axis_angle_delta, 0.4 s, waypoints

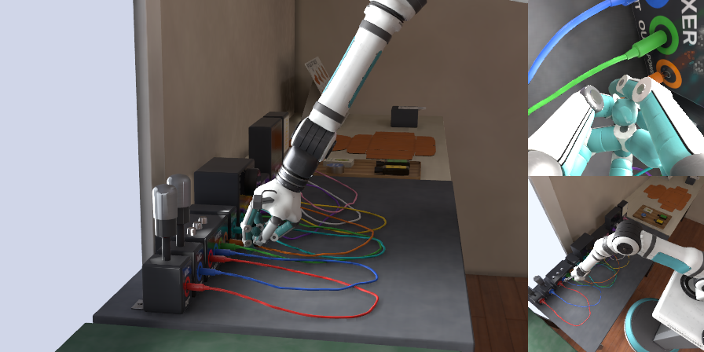R 724 187 28, 47 -1 -88, 25 -96 14, 11, tips 0 15 124, 5 -4 145, 3 7 146, 15 -11 102, 22 8 79. Base. Camera 407 1730 519, 18 -96 -21, -98 -19 0

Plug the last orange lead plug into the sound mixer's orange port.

position: 0.4 0.0 0.4; gripper: 1.9; thumb: 0.0 1.3 -2.2; index: -0.2 1.1 -0.4; middle: -0.1 -1.2 -0.7; ring: -0.3 -0.6 -0.9; little: -0.2 -0.2 1.5
base: 0.0 0.0 0.0
